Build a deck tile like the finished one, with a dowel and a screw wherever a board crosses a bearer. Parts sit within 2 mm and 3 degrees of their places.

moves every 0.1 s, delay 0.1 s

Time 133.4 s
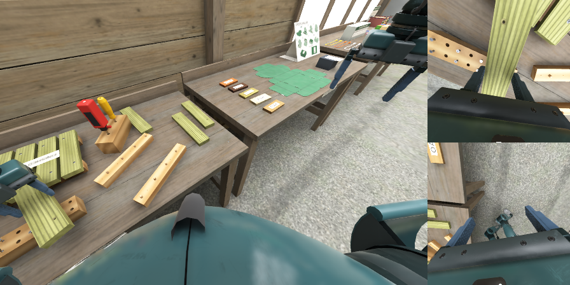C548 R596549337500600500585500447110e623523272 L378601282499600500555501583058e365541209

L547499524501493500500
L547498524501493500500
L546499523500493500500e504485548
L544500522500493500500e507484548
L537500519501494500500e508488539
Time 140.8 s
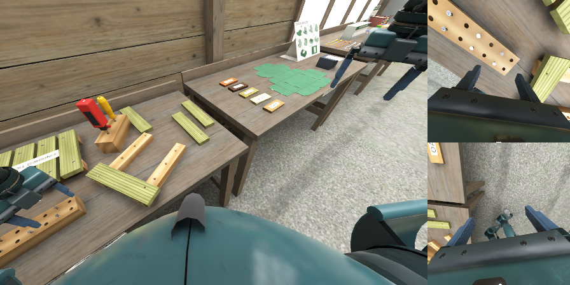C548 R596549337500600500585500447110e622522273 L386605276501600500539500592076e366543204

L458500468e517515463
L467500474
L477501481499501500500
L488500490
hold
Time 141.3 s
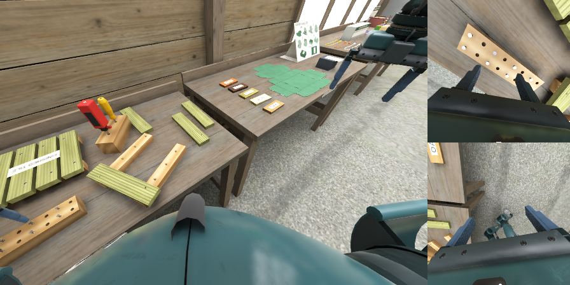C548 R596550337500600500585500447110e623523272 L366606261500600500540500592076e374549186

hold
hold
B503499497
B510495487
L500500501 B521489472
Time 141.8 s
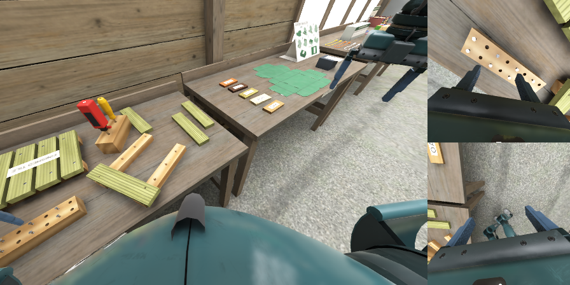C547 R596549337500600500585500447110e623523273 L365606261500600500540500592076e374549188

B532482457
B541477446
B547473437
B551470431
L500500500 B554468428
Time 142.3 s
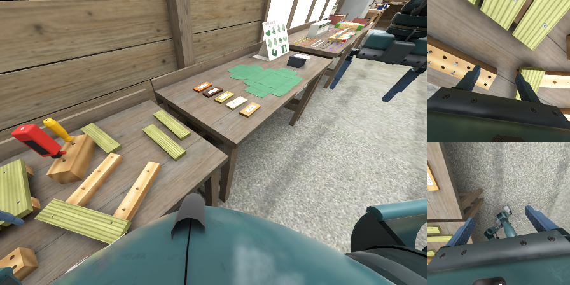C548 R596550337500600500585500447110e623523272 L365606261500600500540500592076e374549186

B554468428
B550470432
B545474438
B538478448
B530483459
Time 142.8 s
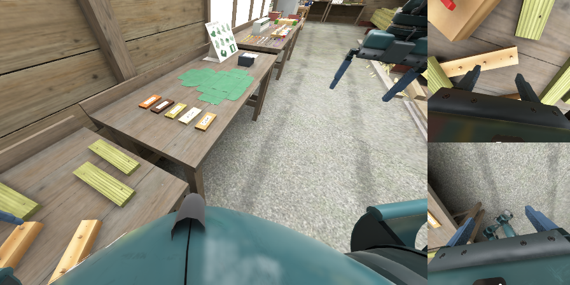C548 R596550337500600500585500447110e622523272 L365606260500600499540501592076e373549186

B520489473
B509496487
hold
hold
hold
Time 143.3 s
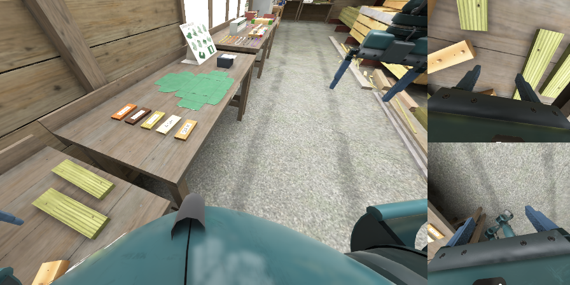C548 R596550337500600500585500447110e623523273 L365606260500600499540501592076e374549186

hold
hold
hold
L489500498
L476500495
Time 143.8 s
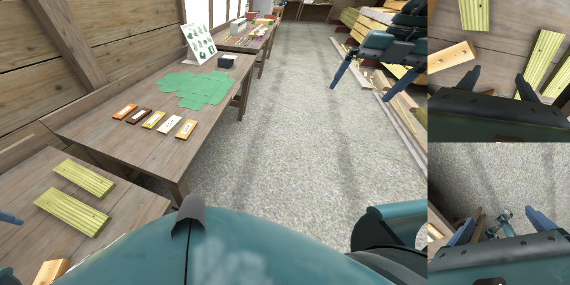C548 R596550337500600500585500447110e623523272 L365606260500600500540500591076e374549186

L462501492
L453501490e499501502
L448501490e497501506
L447501489500499500500e495500510
L448501489
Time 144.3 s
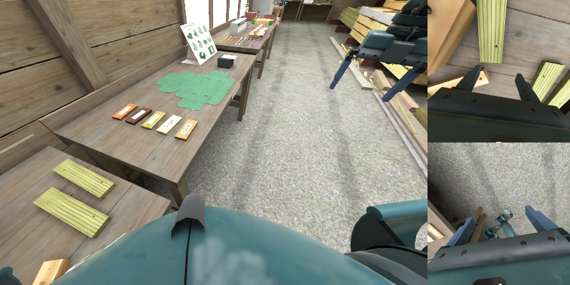C548 R596550337500600500585500447110e623523272 L341606256500600500540500592076e373549187

L448501490
L447501490
L448501490
L454502491
L462503492500499501500
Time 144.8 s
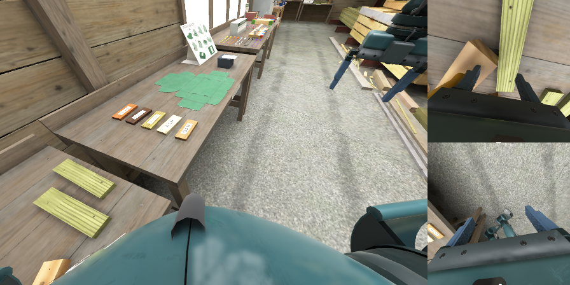C548 R596550337500600500585500447110e623523272 L313607250501600500539500592076e368545198

L471506494
L479510496
L488510498
hold
hold
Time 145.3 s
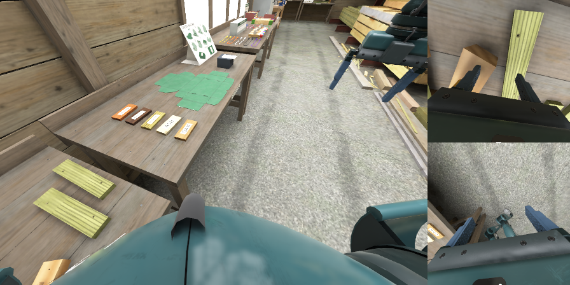C548 R596550337500600500585500447110e622523272 L302608248500600498538502593076e364542209

hold
hold
hold
hold
hold
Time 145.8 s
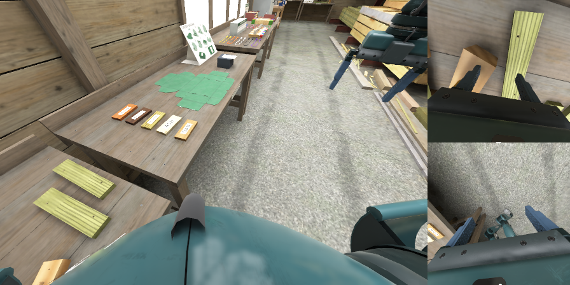C548 R596550337500600500585500447110e622523272 L302608248500600497538503593076e364541210

hold
hold
hold
hold
hold
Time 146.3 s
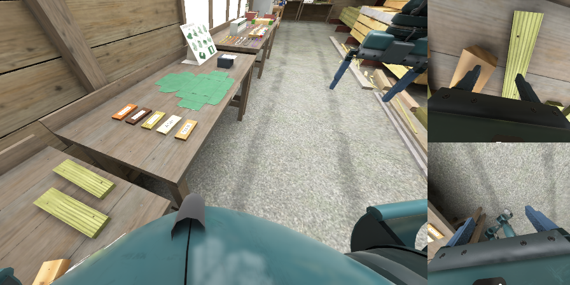C548 R596550337500600500585500447110e622523272 L302608248500600497538503593076e364541210

hold
hold
hold
hold
hold
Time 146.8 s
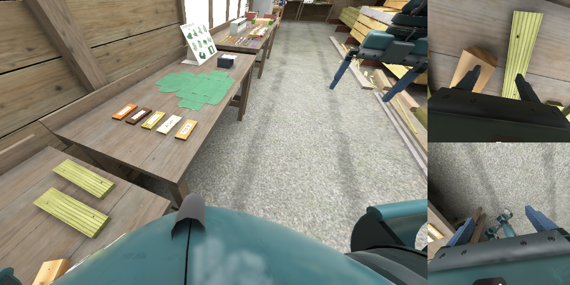C548 R596550337500600500585500447110e622523272 L302608248500600498538502592076e364541210

hold
hold
L504507504503497499500
L508507511503494500500
L514508518503491499500
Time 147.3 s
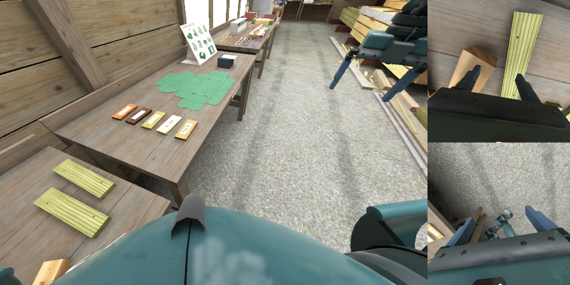C548 R596550337500600500585500447110e622523272 L303608249499600498535503594077e364542210

L516509522503489499500
L515512520503492498500
L511515516
L508516511
hold
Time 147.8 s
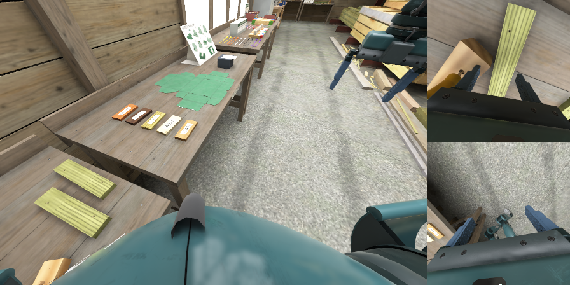C547 R596550337500600500585501447110e621523273 L307608257497600495524505597078e363541211

hold
hold
L504516507
hold
hold
L505524509
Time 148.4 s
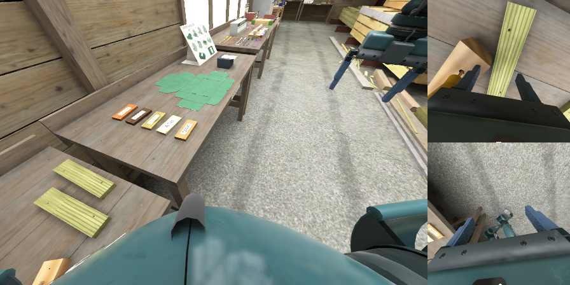C547 R596550337499600500585501447110e621523273 L307608257497600494523507597078e363541212

L506534511
L507544513
L495507502501500499500
L497506502500500499500
hold
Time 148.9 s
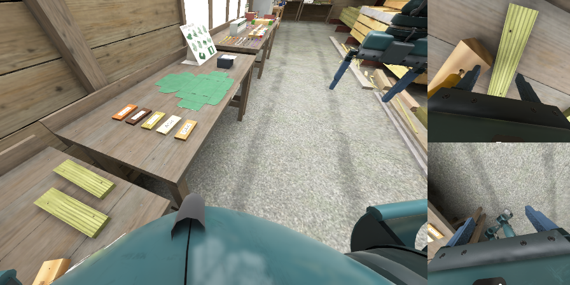C548 R596550337500600500585500447110e622523273 L307609257494599489522512597076e363540213

hold
hold
hold
L503499506503500499503
L504494511
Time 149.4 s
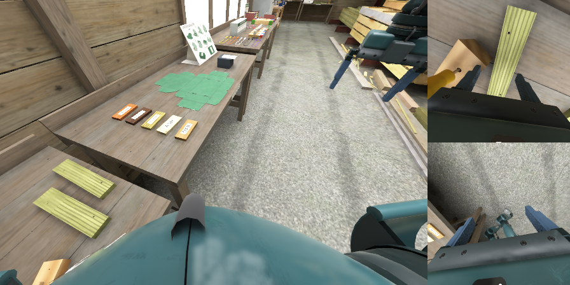C548 R596550337500600500585500447110e622523273 L307609257495599489523512597076e364540213

L505493510502496502500
L506495506502492505500
L506498502504489507500
L507501500504487509500
L507501499504485510500
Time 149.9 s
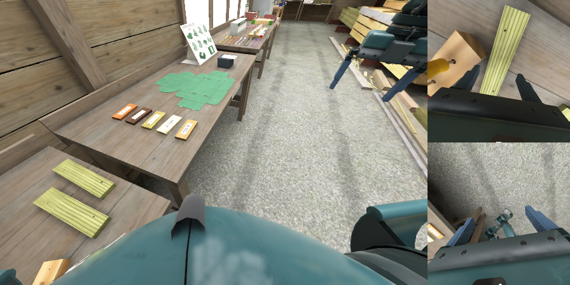C548 R596550337500600500585500447110e623523272 L310606260488599493510508599079e365542207

L508501499505485510500
L508501498505485509500
L507502496504485509500
L508503493502485510500
L508503490500485510500e505506488
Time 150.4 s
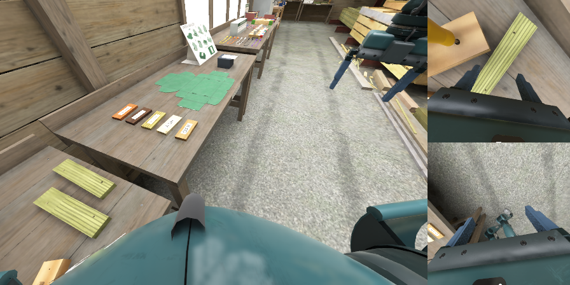C548 R596550337500600500585500447110e623523272 L314607260473596495483500599079e367543199

L508504487498485509500
L508504484497485508500
L509505482495485508500
L509505480495484508500
L509505480495484508500
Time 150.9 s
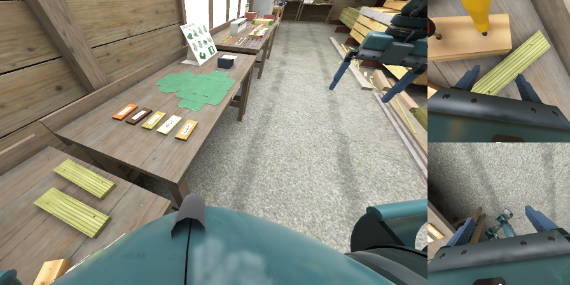C548 R596550337500600500585500447110e623523272 L318609252460590482457498590079e369545194

L509505480496485508500
L507505484496487507500
L504505487496489506500
L501507490498493504500
L499511491
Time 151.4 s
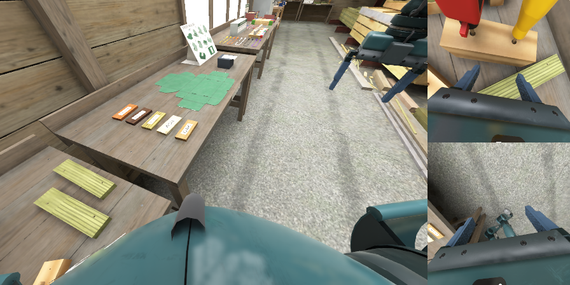C548 R596550337500600500585500447110e623523272 L322612242455581463434497575079e369544195

L497513492
L496513494
L497508497
hold
hold
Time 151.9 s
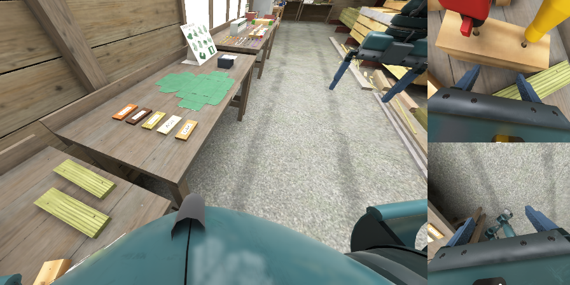C548 R596550337500600500585500447110e623523272 L321618239455581463433497574079e369544195

L496500498
L493500496
L492500494500498500500e501503498
L492500494500496500500
L490501493500493500500
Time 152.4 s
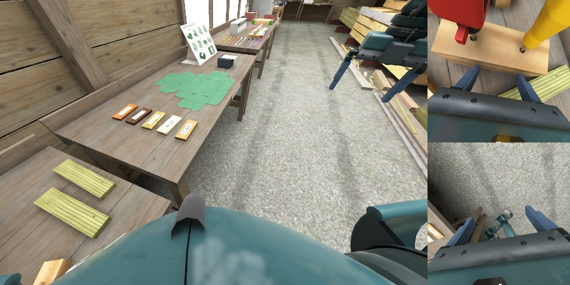C548 R596550337500600500585500447110e623523272 L318617237456581462432497573079e369544194

L488502491499490500500
L487502490499489500500
L487502490500489501500
L488502489500489501500
L489502488500489500500
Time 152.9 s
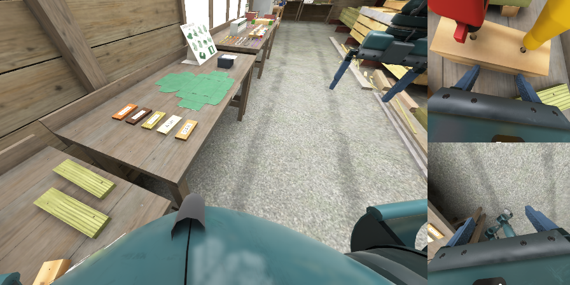C548 R596550337500600500585500447110e622523272 L312618233464581454419497558079e367544199

L490502489500489500500
L491503489500490501500
L492502490499492501500
L493501490499493500500
L494501491500493500500
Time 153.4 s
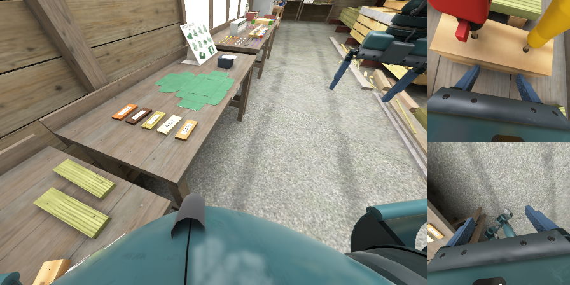C548 R596550337500600500585500447110e623523272 L308619229471581449411497546079e366543203

L495501492500493501500
L497501494
L499500497
L501498502
L503496506
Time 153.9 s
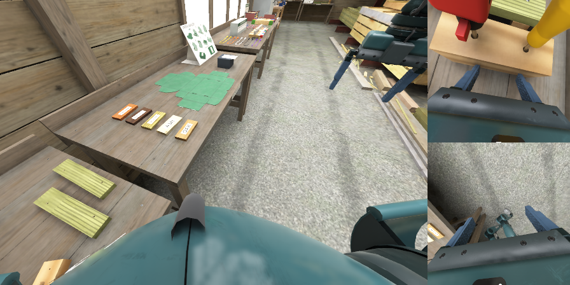C548 R596550337500600500585500447110e623523272 L306619227475581448408497539079e366543205

L504495509
L503495509
L502497506
hold
hold
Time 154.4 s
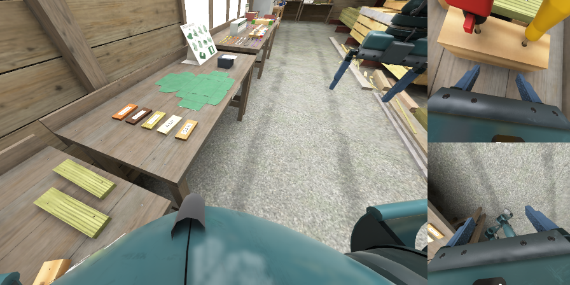C548 R596550337500600500585500447110e623523272 L308617230475581447408497539079e365542206

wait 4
L500500499
hold
hold
hold
L500499503501504498497
L499498506503508497500
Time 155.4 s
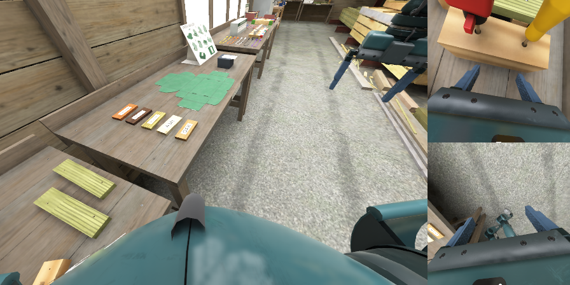C548 R596550337500600500585500447110e623523272 L308617230475581448408497540079e365542206

L499498510504512496500
L499498512505516495500
L499497513505517494500
L500496513506517494500
L500497514506517494500
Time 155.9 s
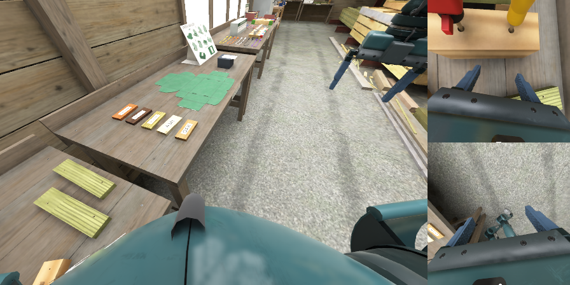C548 R596550337500600500585500447110e623523272 L307615236470588462422500562076e367543201

L500497513506517494500
L500497514506518495500
L500497513506518495500
L500496513505517494500
L501496513504517493500
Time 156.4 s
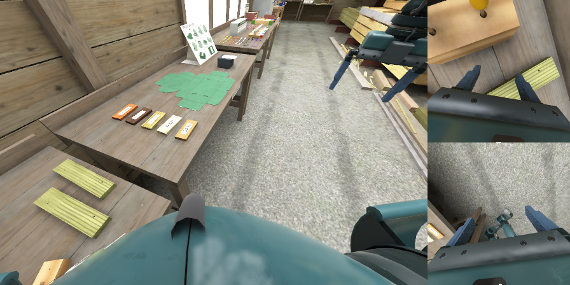C548 R596550337500600500585500447110e623523272 L307613244471594484449499586076e369544196

L501497512503517493500
L501497512502517493500
L502496513501518492500
L502496512501518492500
L502496512501517492500
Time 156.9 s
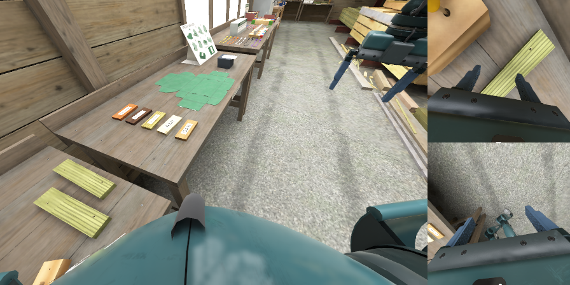C548 R596550337500600500585500447110e623523272 L308611250480598495477500597076e368544198

L502496511501517492500
L502496510501518492500
L502497509501518492500
L502498508501517492500
L502499507501515493500
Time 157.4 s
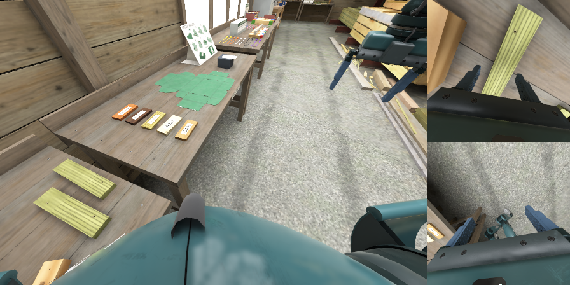C548 R596550337500600500585500447110e623523272 L309609256496600502513499599076e366542205

L502501507500511495500
L501503508500506498500
L500503505
L499502502500501500500
hold
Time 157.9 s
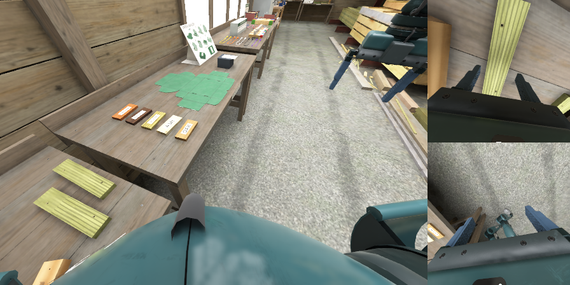C548 R596550337500600500585500447110e623523272 L310610259501600502524498597076e365541210

L500500500
hold
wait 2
L500508500
L500515500
L500519500
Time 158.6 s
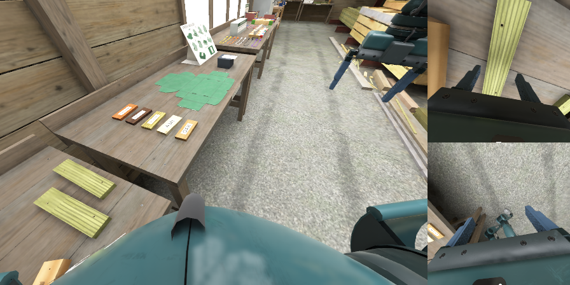C548 R596550337500600500585500447110e623523272 L310613259501600502524498597076e364541210

L501519500
L500517500
L500513500
L500507500
L500502500
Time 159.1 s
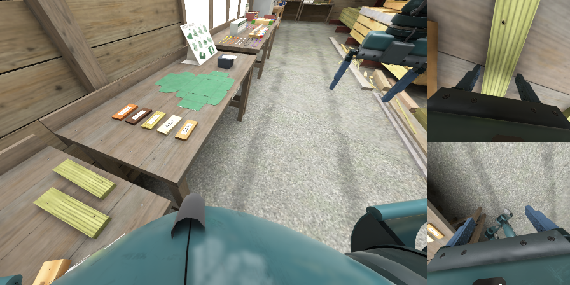C548 R596550337500600500585500447110e623523272 L310621259501600502524498597076e364541214

hold
hold
L500500500499500500467
hold
L500500500500500500500
hold
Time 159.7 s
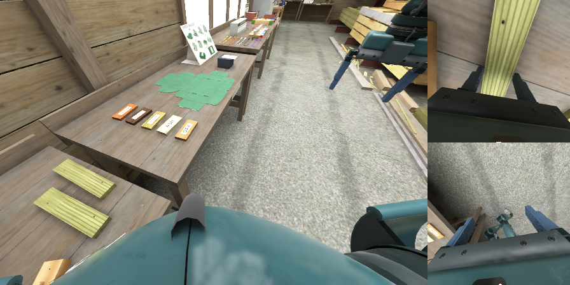C548 R596550337500600500585500447110e623523272 L310622259501600501524499597059e364540214

hold
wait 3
L506493504
L514487509
L526485517500501500500
L535487523500503500500
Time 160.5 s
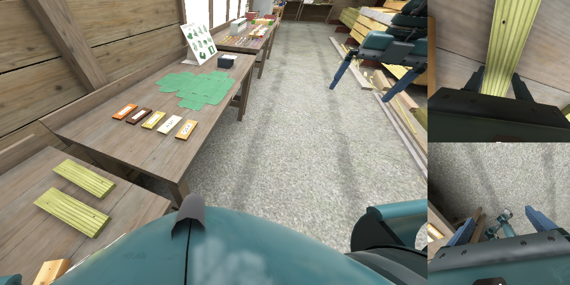C548 R596550337500600500585500447110e623523272 L313619261501600502524498597058e364541212

L542489528500503500500
L546490528500503499500
L549490524500503499500
L551490517500503499500
L552490507500503500500e504505486
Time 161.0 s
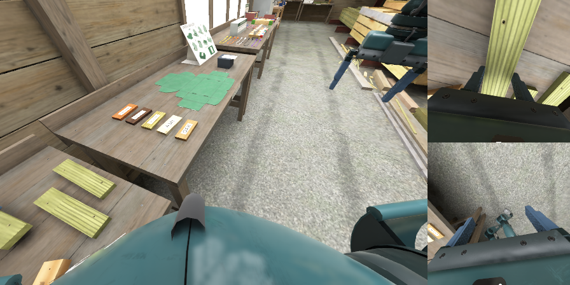C548 R596550337500600500585500447110e623523272 L335613275501600501529499596058e365541207

L553490499500504500500e505508482
L553489491500504499500
L552490484500503499500
L550491480500503499500
L547491479
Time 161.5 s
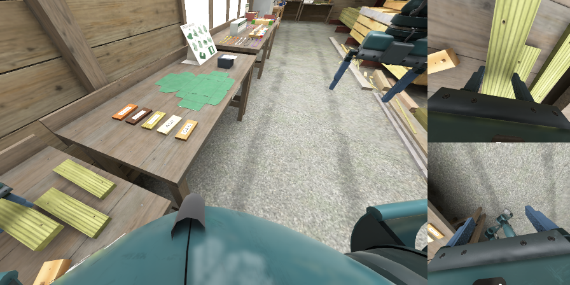C548 R596550337500600500585500447110e623523272 L366607272500600502536498593058e369544195

L538493482499502499500
L527495487499502499500
L514498493
hold
L500500500
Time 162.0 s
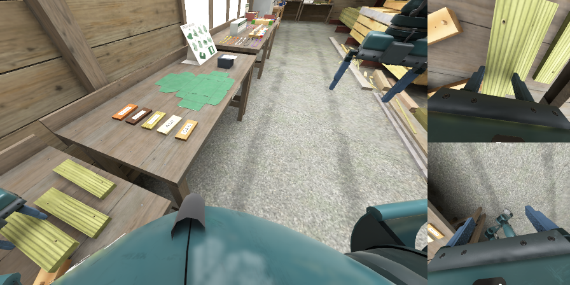C548 R596550337500600500585500447110e623523272 L381604265501600501538499592058e371544190

hold
B500500501
B500499507
B501497520
B502496535
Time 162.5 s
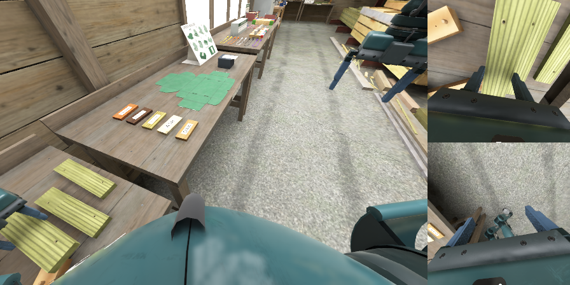C548 R596550337500600500585500447110e623523272 L381604265501600501538499592058e371544190

B503494548
B504493558
L500499500 B504492566
B505492571
B505491573
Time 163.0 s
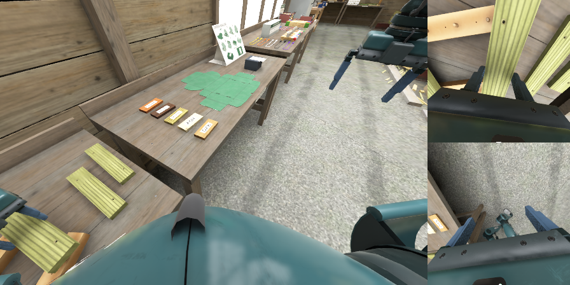C548 R596550337500600500585500447110e621523276 L381604265501600501538499592058e372544187

B505491572
B504492568
B504493561
B503494552
B502495540
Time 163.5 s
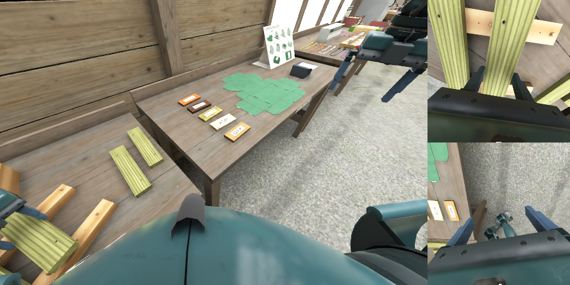C548 R596550337500600500585500447110e623523272 L381604265501600501538498592058e371544190

B501497526
B501499512
hold
hold
hold
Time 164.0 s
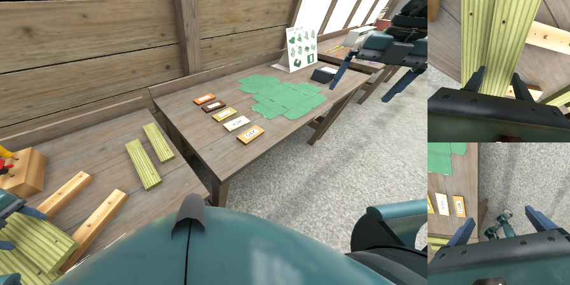C548 R596550337500600500585500447110e623523272 L381604265501600501538499592058e371544190

hold
hold
L501499502499500501500
L501499503499501501500
hold
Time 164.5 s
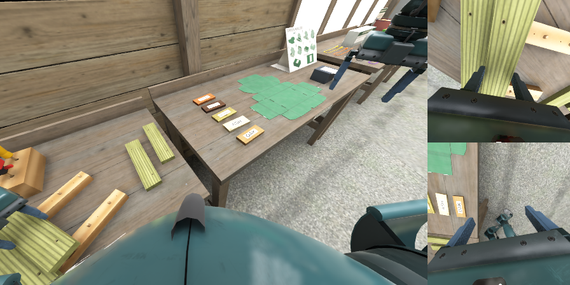C548 R596550337500600500585500447110e623523272 L382604266500600500539500592058e370544192

L500500501
hold
hold
L500499500
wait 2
L500507501
L500515502501500499500
L500515502
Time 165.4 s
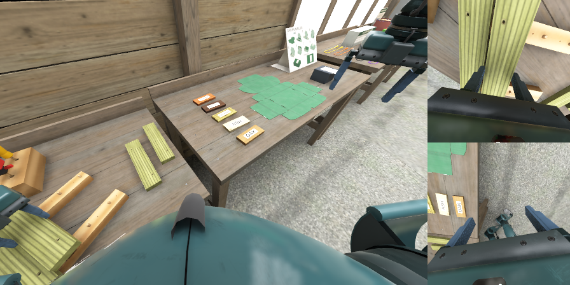C548 R596550337500600500585500447110e623523272 L382606266500600500539500592058e370543193

L500511501
L500508501501500500500
L500506500
L500505500
L500504500
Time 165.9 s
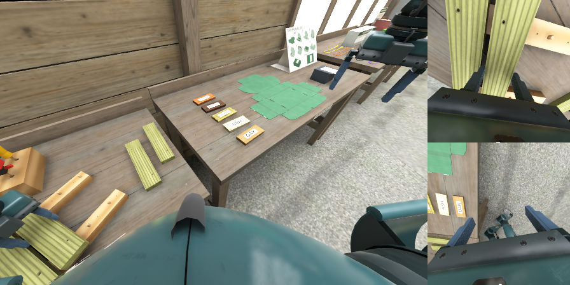C548 R596550337500600500585500447110e623523272 L382612267501600502539498592058e369543193

L500504500
hold
hold
L500502500500500500510
L500501500500500500508
L500500500
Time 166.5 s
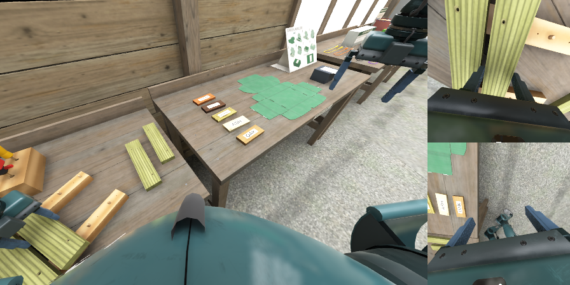C548 R596550337500600500585500447110e623523272 L382612267501600502539498592064e369542194

hold
L500495499
L500492500
L500493500
hold
